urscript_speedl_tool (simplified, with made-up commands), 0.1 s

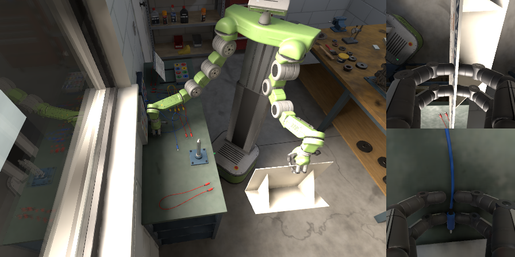R -273 1252 969, 0 100 0, 2 0 -100, 10, tips 18 -13 130, 18 12 130, -18 13 130, -18 -13 130. L 532 1009 546, 0 100 -1, 10 -1 -100, 0, tips 18 13 129, 18 -2 128, -18 -2 129, -18 13 130. Base. Camera 1250, -1 78 63, 100 1 0

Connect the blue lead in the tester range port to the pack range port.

right: speedl(in_tool([0.000, 0.000, 0.000, 0.00, 0.00, 0.00]), a=5)
right: rq_move(248)
right: set_thumb([0.000, 0.013, -0.001])
right: set_index([0.000, -0.020, -0.001])
right: set_middle([0.000, 0.021, 0.001])
right: set_ring([0.000, -0.022, 0.001])
left: speedl(in_tool([0.000, 0.000, 0.000, 0.00, 0.00, 0.00]), a=5)
left: rq_move(255)
left: set_thumb([0.000, 0.000, 0.000])
left: set_index([0.000, 0.000, 0.000])
left: set_middle([0.000, 0.000, 0.000])
left: set_ring([0.000, 0.000, 0.000])
set_base([0.000, 0.000, 0.00])
